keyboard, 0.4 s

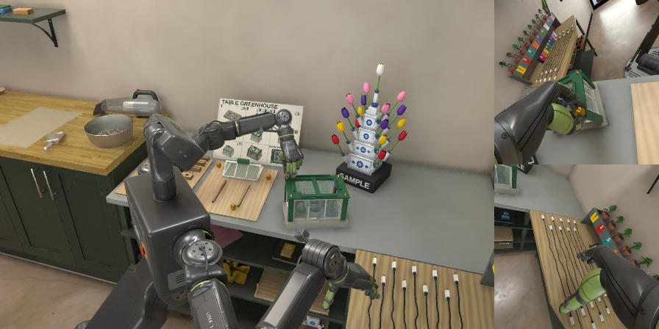R 234 811 682, 0 100 0, 89 0 45, 96, tips 15 -12 123, 21 106 124, 4 106 125, -13 107 122, -28 104 102. L 153 899 1373, 1 100 0, -30 1 95, 18, tips 16 -31 124, 24 -64 125, 6 -64 125, -10 -41 61, -22 -40 55. Base. Camera 1065, -1 53 85, 100 1 0

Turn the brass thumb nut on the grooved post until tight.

R> a1 L> a1 e1 x4
